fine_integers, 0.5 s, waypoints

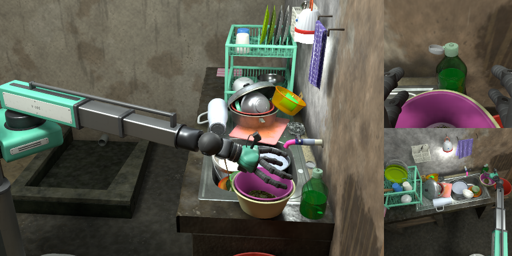R 520 -940 157, 67 -66 -34, -70 -71 0, 117, tips 18 -67 147, 18 66 146, -18 66 146, -18 -66 146. Camera -441 -1666 883, 57 69 -44, 77 -64 -1
51961,-93996,15663,20966,-8616,14728,11682,1842,-6660,14679,1842,6622,14646,-1842,6621,14646,-1842,-6614,14648

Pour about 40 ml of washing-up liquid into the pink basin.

53862,-95948,14788,20821,-9477,13961,10443,1842,-5960,14679,1842,6122,14646,-1842,6121,14646,-1842,-6114,14648
